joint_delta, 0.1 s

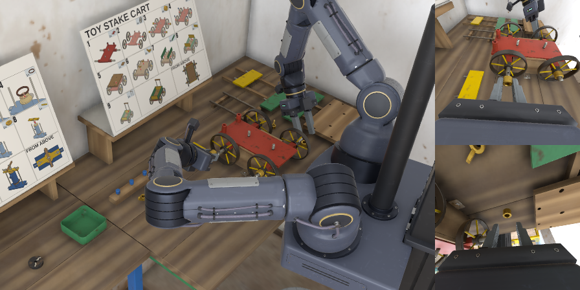R joints 0 50 -42 111 14 52 -15, 269 -322 853, -48 24 -84, -45 -89 0, 37. L joints 31 81 51 90 -27 40 -86, 462 -46 878, -17 -82 -55, -98 20 0, 19. Torso joints 576. Base. Camera -79 1102 1967, 32 -70 -64, -89 -46 6

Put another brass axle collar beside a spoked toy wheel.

L496515492496495490495481 B500500500
